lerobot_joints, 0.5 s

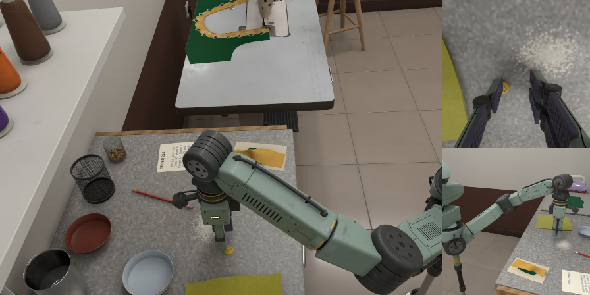R joints -50 117 73 67 -110 -115 152, 759 113 904, 1 0 -100, 5 -100 0, 36. Torso joints 394. Camera 642 622 1679, 12 -70 -70, -99 -6 -11
{"j1.pos": -50.2, "j2.pos": 117.2, "j3.pos": 72.6, "j4.pos": 67.0, "j5.pos": -110.0, "j6.pos": -114.9, "j7.pos": 151.8, "grip.pos": 30, "t1.pos": 393.9}

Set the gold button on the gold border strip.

{"j1.pos": -52.3, "j2.pos": 117.0, "j3.pos": 72.4, "j4.pos": 68.0, "j5.pos": -110.6, "j6.pos": -115.0, "j7.pos": 151.2, "grip.pos": 30, "t1.pos": 394.4}
